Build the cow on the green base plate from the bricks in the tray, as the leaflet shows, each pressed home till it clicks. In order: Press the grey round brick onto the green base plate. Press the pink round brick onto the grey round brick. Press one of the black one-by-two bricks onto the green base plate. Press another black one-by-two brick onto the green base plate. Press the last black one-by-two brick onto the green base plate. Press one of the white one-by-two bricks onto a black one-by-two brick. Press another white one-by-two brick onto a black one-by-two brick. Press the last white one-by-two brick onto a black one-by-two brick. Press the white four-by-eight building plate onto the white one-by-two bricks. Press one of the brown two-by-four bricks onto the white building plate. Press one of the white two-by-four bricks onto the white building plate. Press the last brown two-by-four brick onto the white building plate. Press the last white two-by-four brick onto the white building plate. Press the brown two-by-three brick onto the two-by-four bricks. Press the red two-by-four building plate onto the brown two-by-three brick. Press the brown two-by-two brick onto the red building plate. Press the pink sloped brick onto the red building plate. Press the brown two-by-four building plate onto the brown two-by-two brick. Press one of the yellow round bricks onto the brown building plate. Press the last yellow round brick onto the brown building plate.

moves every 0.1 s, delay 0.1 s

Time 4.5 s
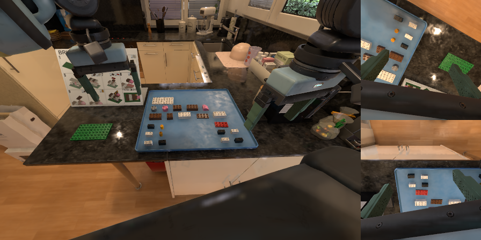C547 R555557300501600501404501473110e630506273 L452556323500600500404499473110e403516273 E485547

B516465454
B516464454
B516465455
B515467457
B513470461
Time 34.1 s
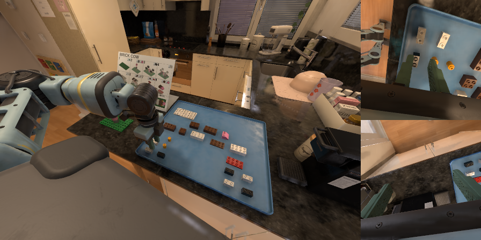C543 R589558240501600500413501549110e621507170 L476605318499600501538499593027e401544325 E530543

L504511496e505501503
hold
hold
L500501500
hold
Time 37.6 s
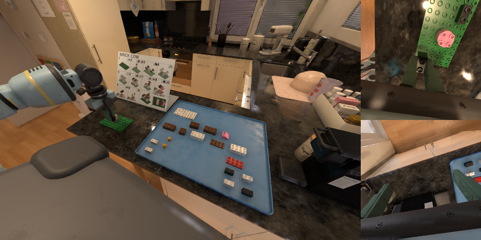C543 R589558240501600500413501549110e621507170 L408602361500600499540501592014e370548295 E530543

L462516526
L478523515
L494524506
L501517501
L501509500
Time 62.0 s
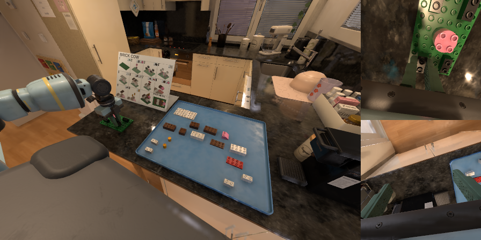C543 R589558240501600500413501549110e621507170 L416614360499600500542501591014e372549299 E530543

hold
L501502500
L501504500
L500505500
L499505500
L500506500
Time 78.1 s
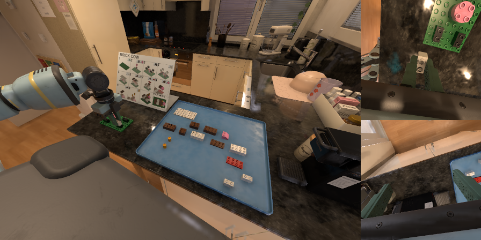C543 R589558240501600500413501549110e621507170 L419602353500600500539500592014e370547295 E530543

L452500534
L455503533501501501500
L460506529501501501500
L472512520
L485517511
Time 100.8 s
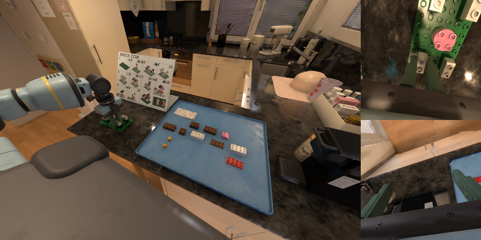C543 R589558240501600500413501549110e621507170 L416612360499600500542501591014e372549299 E530543

hold
hold
L499499500
L500490500
L503481501
L519477505
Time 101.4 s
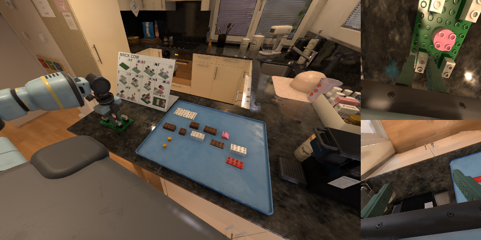C543 R589558240501600500413501549110e621507170 L416609360499600500542501591022e372548299 E530543

L537478511500500500540
L551486516500500500540e529507534
L559495518500500500540
L561499518500500500532
L561502517
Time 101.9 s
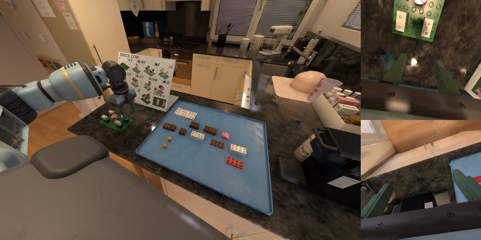C543 R589558240501600500413501549110e621507170 L440602368499600500542501591065e389553317 E530543

L561501517
L561501518
L561501518e555501525
L561501518
L561501518
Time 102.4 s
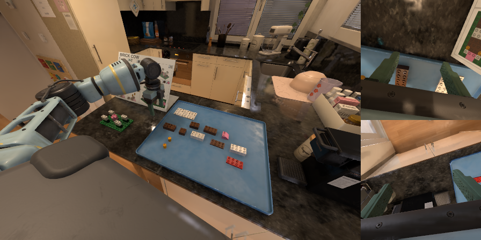C543 R589558240501600500413501549110e621507170 L473603378499600499542501591075e418555332 E530543

L560502517
L556505516
L548509514
L532514510
L516515506501500499500
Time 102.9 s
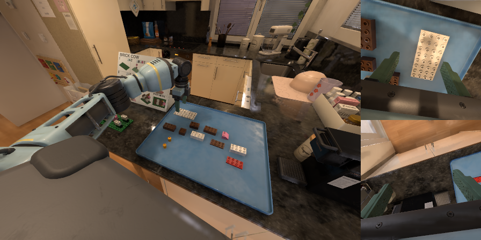C543 R589558240501600500413501549110e621507170 L503605387499600499542501591075e449556335 E530543

L504511503
L500505501
hold
hold
hold
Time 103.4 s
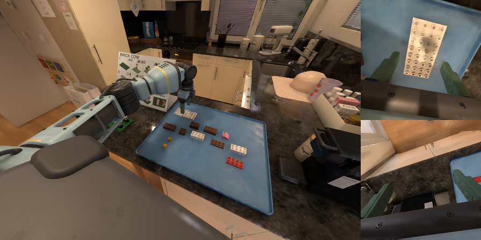C543 R589558240501600500413501549110e621507170 L505609388500600500542500591075e451557334 E530543

hold
L500506501
L501512502500500501500
L501517501
L500518501
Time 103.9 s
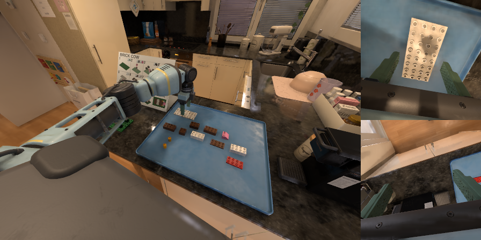C543 R589558240501600500413501549110e621507170 L506614388499600500542501591075e452559334 E530543

L499517500
L500512500
L501507500
L500503500500500500477
hold
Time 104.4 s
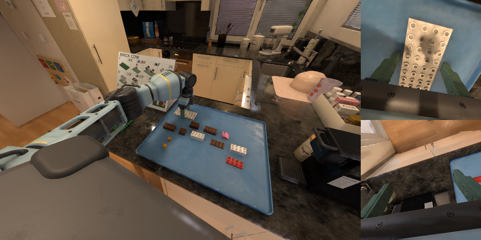C543 R589558240501600500413501549110e621507170 L505620389499600500542500591066e453562333 E530543

hold
hold
L500499500
L500491500
L499481500e495488502
L490471498
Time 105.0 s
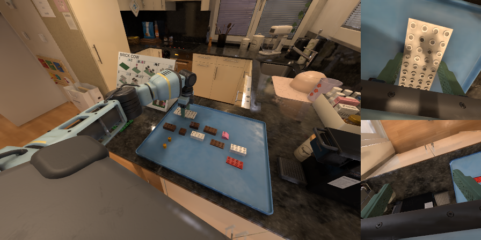C543 R589558240501600500413501549110e621507170 L505616388499600500542500591062e452559334 E530543

L477467496
L461474494
L448486491
L441493490
L440495490
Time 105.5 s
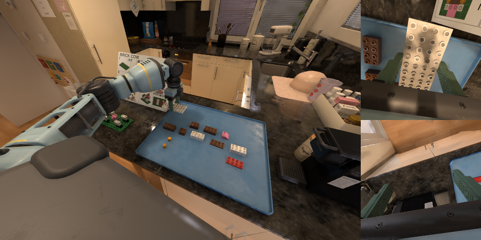C543 R589558240501600500413501549110e621507170 L483604384499600500542500591062e426556334 E530543

L440496490e445495486
L441496490
L441496490
L441497490
L440496491
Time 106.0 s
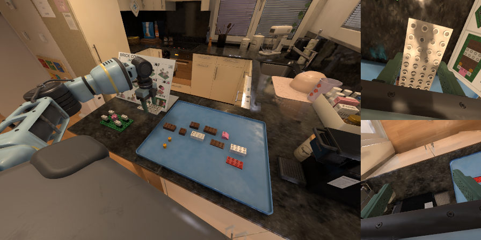C543 R589559240501600500413501549110e621507170 L450602378499600500542500591062e398554323 E530543

L440495490
L441495490
L442496490
L444499490
L449502492
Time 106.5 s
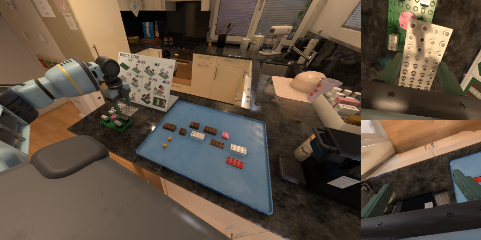C543 R589559240501600500413501549110e621507170 L419600372499600500542501591062e379550308 E530543

L464509494
L481515497
L492513499
L498507500
L500504500
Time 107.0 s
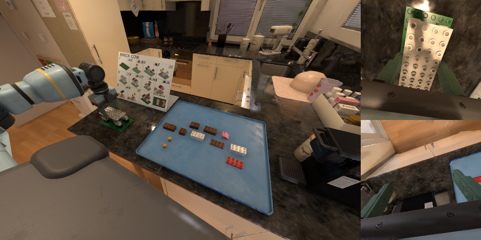C543 R589559240501600500413501549110e621507170 L408605370499600500542501591062e374549302 E530543

hold
hold
hold
L500502500
L500504500
L500505501501499500500
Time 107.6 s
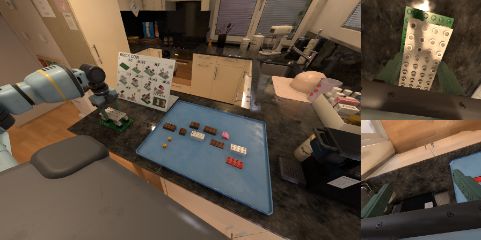C543 R589559240501600500413501549110e621507170 L408607370499600499542501591062e374550302 E530543

L500504501
L500502500500500500500
hold
hold
L500501500
L500502500500500499500
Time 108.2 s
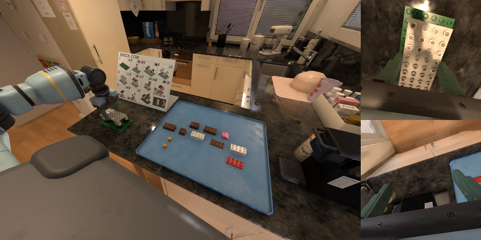C543 R589559240501600500413501549110e621507170 L408608371499600500542500591062e374550302 E530543

L500504499
L500507499
L500512500499500500500
L500518500498500500500
L500523499
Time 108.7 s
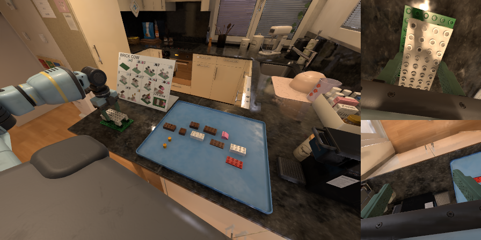C543 R589559240501600500413501549110e621507171 L408609372499600500542500591062e375550304 E530543

L499526499498500500500
L499526499
L499524499
L499521499498500501500
hold
hold
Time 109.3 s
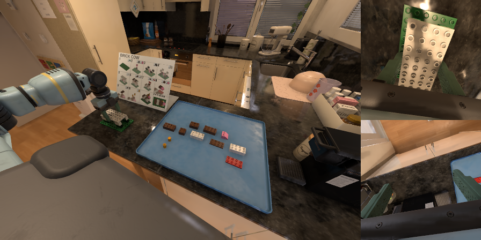C543 R589559240501600500413501549110e621507172 L408610372500600500542500591062e374550304 E530543

L499523499
L499524499
hold
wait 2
L500512500499500500500
L500502500500500500500
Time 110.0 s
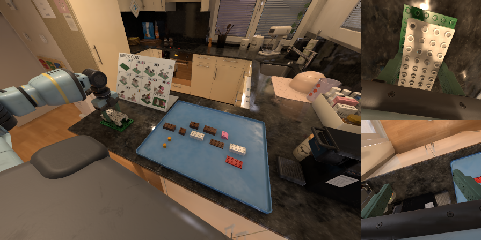C543 R589559240501600500413501549110e621507171 L408610371500600500542500591062e374550303 E530543

L500499500
L500497500
hold
L501498500
hold
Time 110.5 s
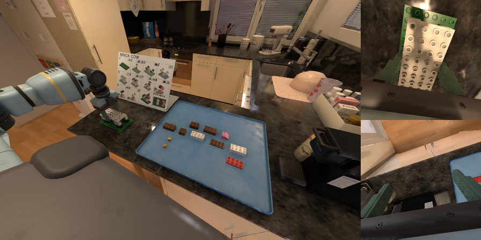C543 R589558240501600500413501549110e621507170 L408609370500600500542500591062e374550302 E530543

hold
hold
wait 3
L500502500
hold
hold
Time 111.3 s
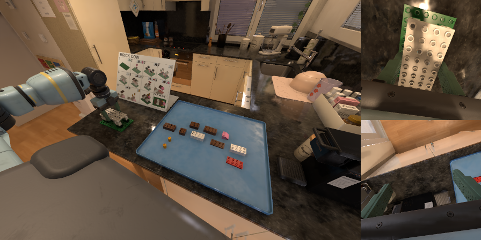C543 R589558240501600500413501549110e621507170 L408609371500600500542500591062e375550302 E530543

hold
L500502500
L500504500501500500500
L499506500
L499508499
L499513499499500501500
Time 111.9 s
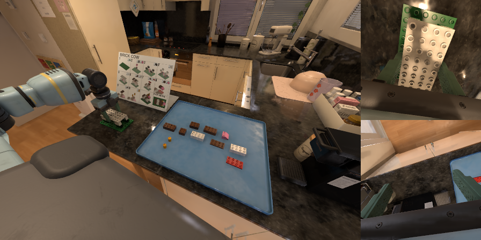C543 R589558240501600500413501549110e621507171 L408611371500600501542499591062e374550302 E530543

L499519499498500501500
L499523499497500501500
L499525499
L499524499
hold
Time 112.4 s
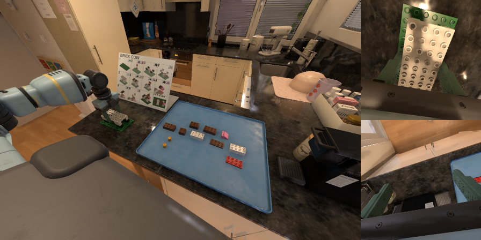C543 R589559241501600500413501549110e621507172 L408612372499600501542500591063e375551304 E530543

hold
hold
L499514499499500500500
L499506499500500500500
L500503500
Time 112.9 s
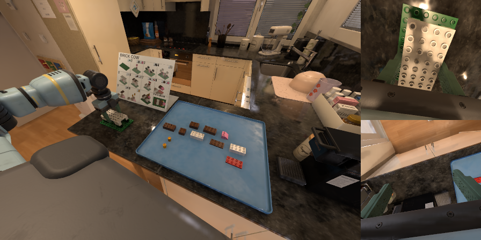C543 R589559240501600500413501549110e621507171 L408612371499600500541500591062e374550303 E530543

L500502500500500500510
L500501500500500500508
L500501500
hold
L500499500
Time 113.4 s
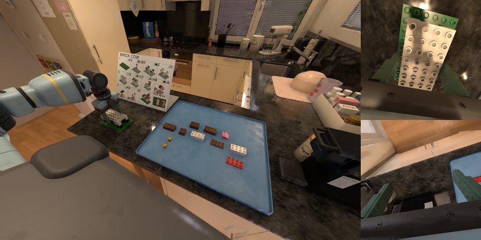C543 R589558240501600500413501549110e621507170 L408612371499600500541500591070e374550302 E530543

L500491500
L503482500500501500500
L516477497500506500500
L531477494500511500505
L543485493500519500500
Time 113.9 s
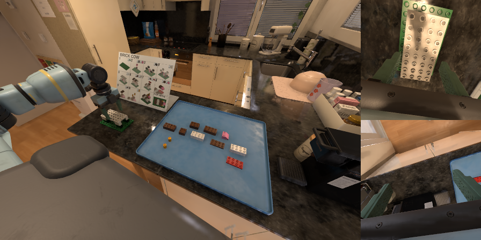C543 R589558240501600500413501549110e621507170 L415603370500600501549499587070e376550304 E530543

L550496491500527500500e515501518
L553501491500530500500
L552501491500530500500
L552503490499530500500
L552503491499530500500
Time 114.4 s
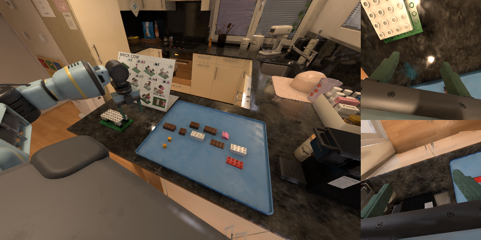C543 R589558240501600500413501549110e621507170 L443602365500600500587500549075e386552314 E530543

L553502491500530500500
L553502491500530500500
L552502491500530500500
L551503491500530500500
L546507492500530500500e533503516
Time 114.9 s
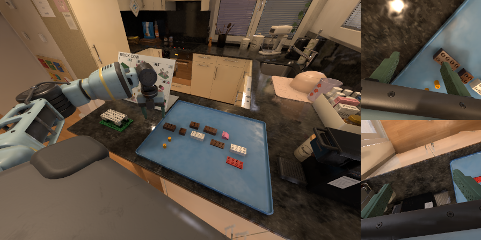C543 R589558240501600500413501549110e621507170 L472603360500600500600501493075e404556326 E530543

L539511493500529499500
L526513495500521499500
L513514497500512500500
L504510499500505500500
hold
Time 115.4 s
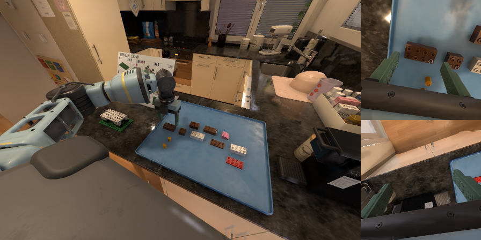C543 R589558240501600500413501549110e621507170 L484609358500600500592500460075e413558330 E530543

hold
L500501500500500500500
hold
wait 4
L499499500
hold
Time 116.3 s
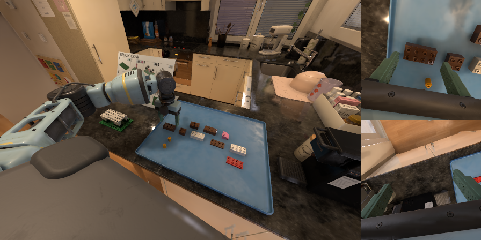C543 R589558240501600500413501549110e621507170 L484609358500600500592500460075e413558330 E530543

hold
hold
L500505501
L499510501
L499515501500500501500
L499516501
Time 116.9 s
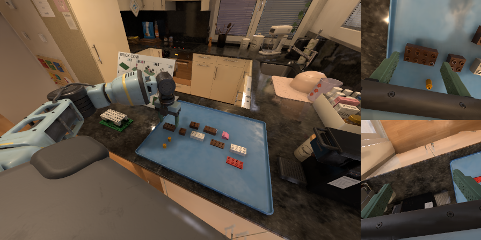C543 R589558240501600500413501549110e621507170 L483612358500600500592500460075e413559330 E530543

L500514500
L500510500
L500506500
L500503500500500500477
hold
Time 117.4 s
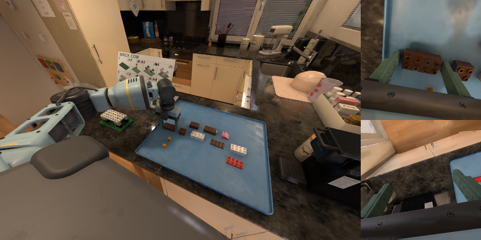C543 R589558240501600500413501549110e621507170 L483617359499600500592501460075e413561329 E530543

hold
hold
L500499500
L500490500
L498480500500499500500
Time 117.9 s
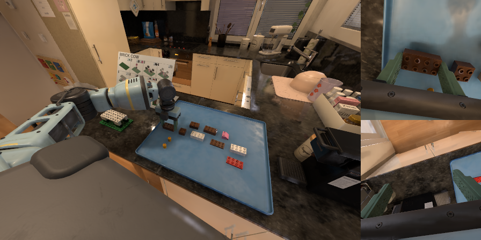C543 R589558240501600500413501549110e621507170 L483616359499600500592501460062e413561329 E530543

L488470502500492500500
L474466505500483500500
L458474509500476499500
L447486511500471499500e461488482
L441493512499469500500
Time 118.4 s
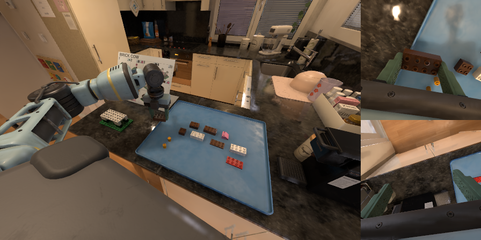C543 R589558240501600500413501549110e621507170 L466602362500600500600500494062e400554324 E530543

L440494513499469500500
L441495512500469500500
L441495513500469500500
L441495512499469500500
L440494512499469500500
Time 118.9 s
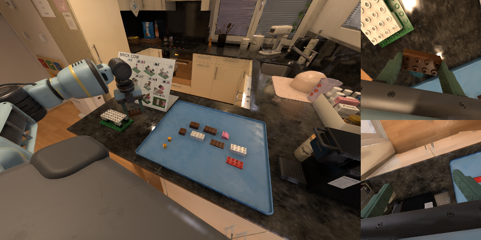C543 R589558240501600500413501549110e621507170 L434599368501600500586500551062e383551312 E530543

L440495512500470500500
L441495513500470500500
L443497512500470500500
L448500510500473501500
L463508508500484501500
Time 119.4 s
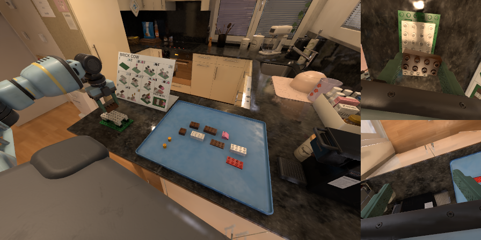C543 R589558240501600500413501549110e621507170 L402597374501600500545500589062e375549303 E530543

L479515505
L492514502
L498508500500500500500
L500503500
L500502500
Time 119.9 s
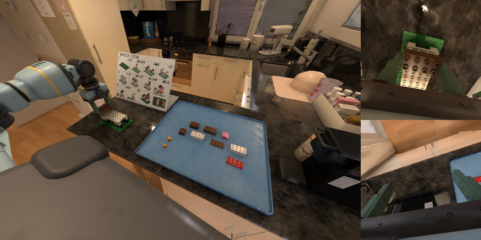C543 R589558240501600500413501549110e621507170 L397603375501600500541500591062e374549302 E530543

hold
hold
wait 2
L501501501500500501500
L501503501
L500505500500500501500
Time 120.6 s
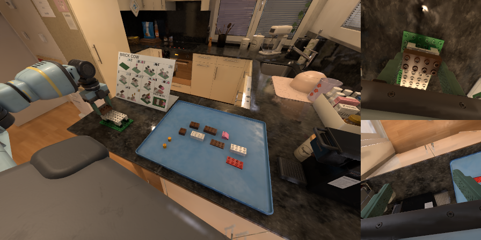C543 R589558240501600500413501549110e621507170 L397603375500600500541500591062e375549303 E530543

L499505500
L500506500
L500507500
L500511500499501500500
L500516500
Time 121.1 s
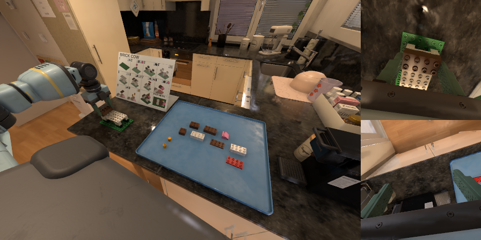C543 R589558240501600500413501549110e621507171 L397605376500600500541500591062e375550303 E530543

L500520500498500501500
L500522500
L499518499
hold
hold
L500511500499500500500
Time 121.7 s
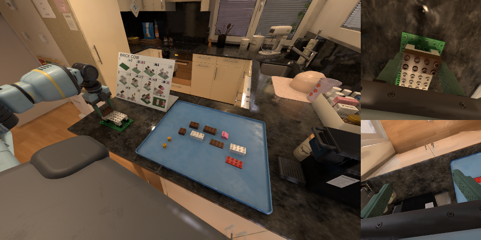C543 R589559240501600500413501549110e621507171 L397606376499600499542501591062e375550304 E530543

L500505500500500500500
L500502500
L500501500500500500510
L500500500500500500508
hold
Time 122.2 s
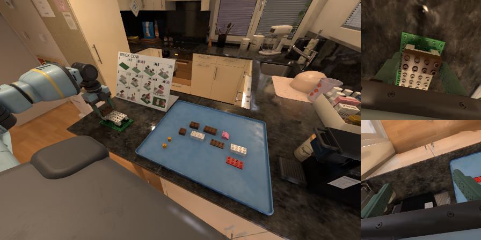C543 R589558240501600500413501549110e621507170 L397606375499600499541501591070e375550303 E530543

hold
L500499500
L500492500
L503483499
L517478495500503499500
L532478491500508499505
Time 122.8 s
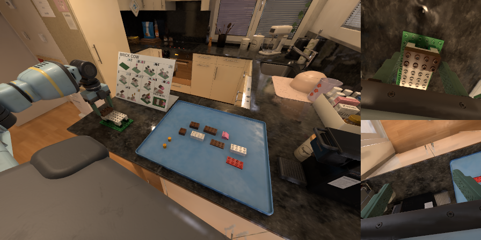C543 R589558240501600500413501549110e621507170 L398601375499600499542501591070e375549303 E530543

L546487488500514500500
L555497486500519500500e509499512
L558503484500521500500
L559503484500521500500
L558505484499521500500
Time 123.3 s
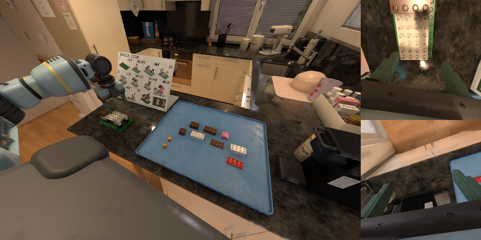C543 R589558240501600500413501549110e621507170 L426597368499600500568500573075e380550309 E530543

L558504484499521500500
L558504484500521499500
L558504484500520499500
L558503484500520500500e533504523
L558503484500521500500
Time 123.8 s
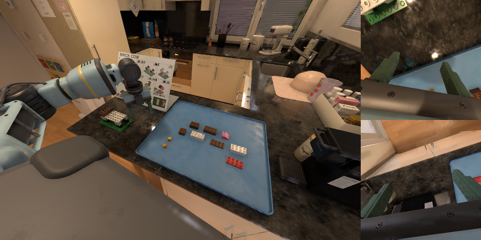C543 R589558240501600500413501549110e621507170 L457599360499600500591501542075e395553322 E530543

L558503484500521499500
L558505484500521499500
L558504484500521500500
L558503484500521500500e549502516
L558503484500521500500e550500512
